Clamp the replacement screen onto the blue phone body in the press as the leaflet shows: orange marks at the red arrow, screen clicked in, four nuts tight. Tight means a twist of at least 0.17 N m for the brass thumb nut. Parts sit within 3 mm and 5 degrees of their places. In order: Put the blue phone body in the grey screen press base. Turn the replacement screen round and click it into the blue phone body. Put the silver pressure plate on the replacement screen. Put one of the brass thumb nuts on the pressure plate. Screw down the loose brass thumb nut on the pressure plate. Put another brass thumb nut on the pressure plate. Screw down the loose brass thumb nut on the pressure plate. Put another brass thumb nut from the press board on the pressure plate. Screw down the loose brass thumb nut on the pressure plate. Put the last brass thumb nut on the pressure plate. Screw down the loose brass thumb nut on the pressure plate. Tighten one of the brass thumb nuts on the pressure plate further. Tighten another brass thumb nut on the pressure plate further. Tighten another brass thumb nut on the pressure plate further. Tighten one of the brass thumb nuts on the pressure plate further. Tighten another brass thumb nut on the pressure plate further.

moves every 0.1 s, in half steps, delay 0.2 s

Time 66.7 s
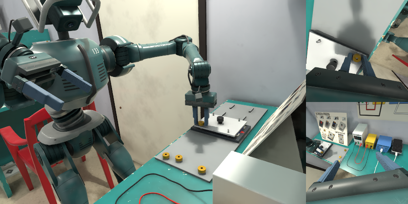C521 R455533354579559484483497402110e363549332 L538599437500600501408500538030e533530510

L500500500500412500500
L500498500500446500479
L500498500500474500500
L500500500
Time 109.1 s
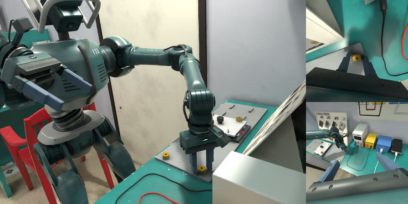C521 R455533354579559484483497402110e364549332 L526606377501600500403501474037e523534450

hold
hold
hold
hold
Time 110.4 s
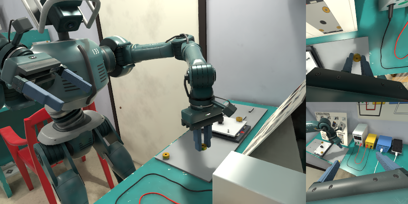C521 R455533354579559484483497401110e364549332 L529590386501600500416501446023e527526458

L537500601500396500500e522484599
L538500603500396500500
L538500603501398501500
L540500601501398501500
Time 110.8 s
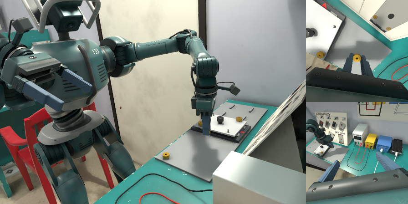C521 R455533354579559484483497401110e364549332 L537590407501600499475500403023e533523478

L539500600501396501500
L537500601501396501500
L539500600503398500500e484498590
L537500598501400499500
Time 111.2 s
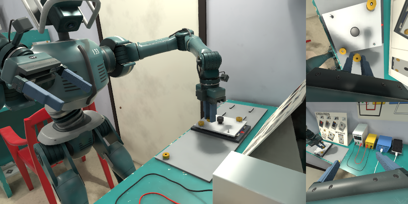C521 R455533354579559484483497401110e364549332 L545590429500600499549500413023e534522500

L535500590500406500500
L529502577501422501500
L524502559503438500500
L515508540501458499500
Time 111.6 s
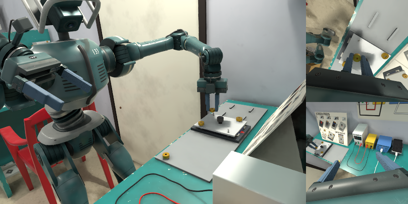C521 R455533354579559484483497401110e364549332 L552590450500600499594500467023e530523518

L509516525500476500500
L504522510
L501522501500498500500
L499514499
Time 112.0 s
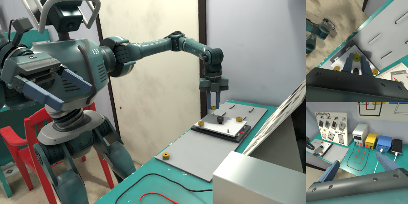C521 R455533354579559484483497402110e364549332 L555593458500600500600500494023e527526525

L500504500
hold
hold
L500506500
L500510500
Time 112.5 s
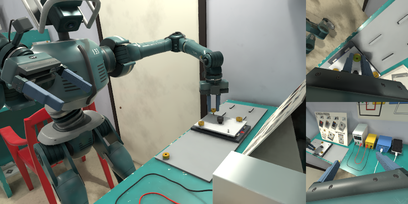C521 R455533354579559484483497402110e364549332 L555595458500600500600500494023e527526525

L499512499
L499510499
L500510500
L500508500500506500500
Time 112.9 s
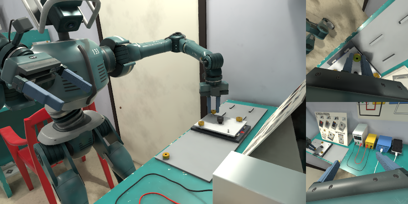C521 R455533354579559484483497402110e364549332 L555597457500600500600500493023e527527525

L500506500500546500500
L500504500500590500500e502498496
L500504500500610500500
L500504500500614500500
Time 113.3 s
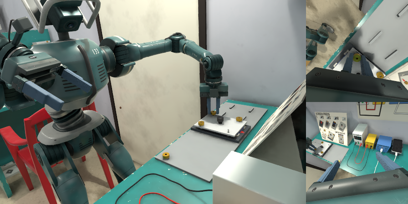C521 R455533354579559484483497402110e364549332 L555598457500600500596500471023e527527525

L500504500500616500500
L500504500500616500500e499494501
L500504500500616500500
L500504500500616500500
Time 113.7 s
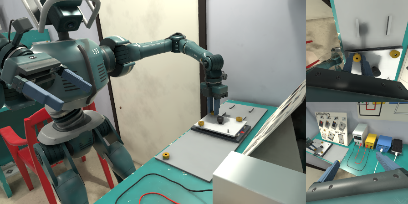C521 R455533354579559484483497402110e364549332 L555598457500600500543500409023e527527525

L500504500500616500500
L500504500500614500500
L500504500500614500500
L500504500500616500500e500496500
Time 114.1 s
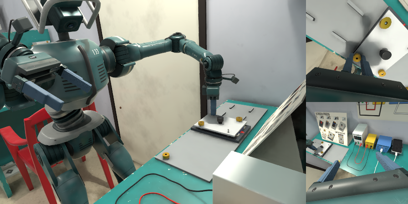C521 R455533354579559484483497402110e364550332 L555598457500600500460500408023e527527525

L500504500500616500500
L500504500500616500500
L500504500500614500500
L500504500500614500500
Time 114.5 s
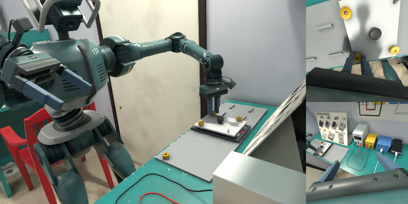C521 R455533354579559484483497402110e364549332 L555598457500600500405500469023e527527525

L500504500500616500500e499494501
L500504500500616500500
L500504500500614500500
L500504500500614500500
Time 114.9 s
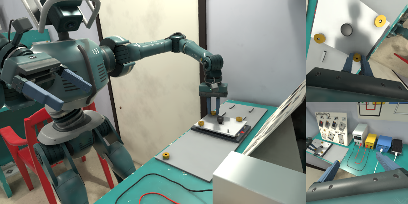C521 R455533354579559484483497402110e364549332 L555598457500600500414500551023e527527525

L500504500500616500500
L500504500500616500500
L500504500500616500500e500498500
L500504500500614500500
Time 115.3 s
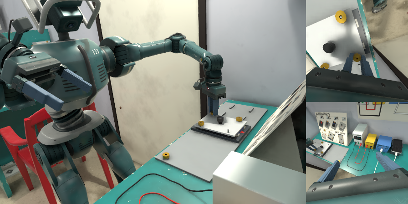C521 R455533354579559484483497402110e364549332 L555598457500600500481500598023e527528525

L500504500500614500500
L500504500500608500500
L500504500500568500500
L500504500500526500500
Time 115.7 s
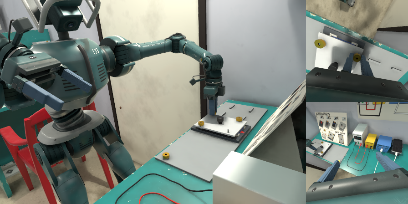C521 R455533354579559484483497402110e364549332 L555598457500600500560500580023e527528525

hold
hold
L500500500
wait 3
L500500500500500500515
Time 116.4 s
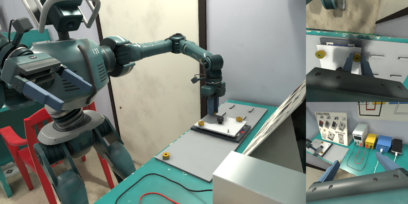C521 R455533354579559484483497402110e364549332 L555598457500600500575500566023e527528525

L500500500500500500508
hold
hold
L500500500500496500500
L500502500500462500500
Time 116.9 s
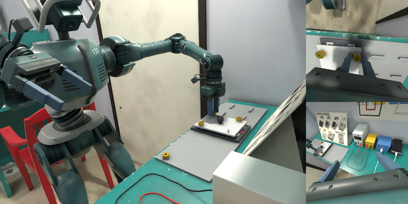C521 R455533354579559484483497402110e364549332 L555598457500600500575500566031e527528525

L500504500500418500500
L500502500500394500500
L500500500500388500500
L501500499500388500500e500498500
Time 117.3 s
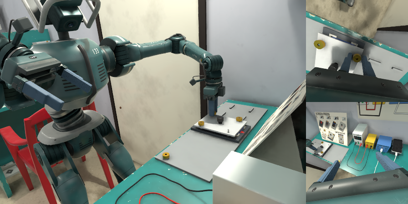C521 R455533354579559484483497402110e364549332 L555599457500600500544500590031e527528525

L500500500500388500500
L500500500500388500500
L500500500500388500500e499494501
L500500500500388500500
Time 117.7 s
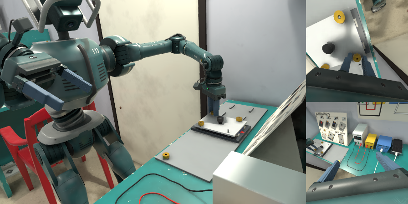C521 R455533354579559484483497402110e363549332 L555599457500600500463500593031e527529525

L499498499500388500500
L500500500500388500500
L500502500500388500500
L500502500500388500500e500498500
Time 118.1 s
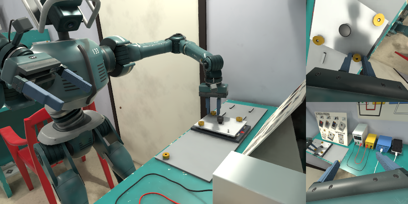C521 R455533354579559484483497402110e364549332 L555599457500600500407500536031e527528525

L500500500500386500500
L500498500500386500500
L500500500500388500500
L500500500500388500500e499496501
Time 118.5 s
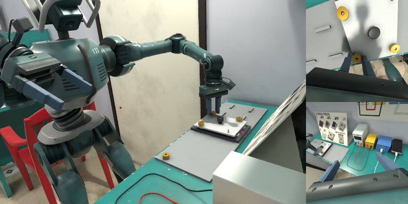C521 R455533354579559484483497401110e363549332 L555599457500600500411500454031e527528525

L500500500500388500500
L501498499500388500500
L500500500500388500500
L500502500500388500500e499494501
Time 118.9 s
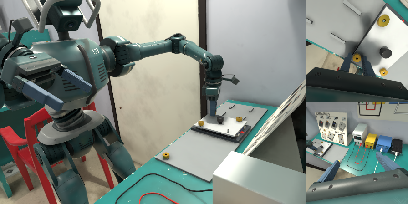C521 R455533354579559484483497402110e363549332 L555599457500600500474500404031e527528525

L500500500500388500500
L500498500501388501500
L499500501501390501500
L500500500500414500500
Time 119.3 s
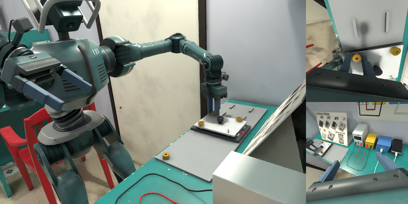C521 R455533354579559484483497402110e364549332 L555599457500600500554499416031e527528525

L500500500500448500485
L500500500500476500500
L500500500500492500500
hold
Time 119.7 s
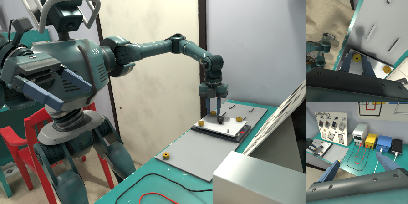C521 R455533354579559484483497402110e364549332 L555599457500600500589500455026e527528525

L500500500500504500500
L500500500500538500492
L500500500500582500500e500498500
L500500500500608500500
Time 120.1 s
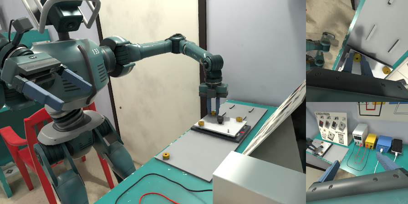C521 R455533354579559484483497402110e364549332 L555599457500600500588500453022e527528525

L500500500500614500500
L500500500500616500500e499494501
L500500500500616500500
L500500500500616500500
